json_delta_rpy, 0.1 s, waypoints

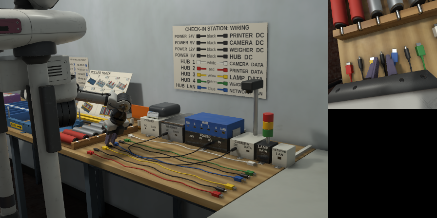R 656 281 29, 1 50 -86, 100 -2 0, 21. Base. Camera -360 -1030 523, 71 67 -21, 68 -73 -4

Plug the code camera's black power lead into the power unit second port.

{"arm": {"position": {"x": -1.2, "y": -0.8, "z": -11.0}, "rotation": {"roll": 0.0, "pitch": 0.0, "yaw": 0.3}}, "base": {"forward": 0.2, "left": -0.6, "turn_left": 0.0}}
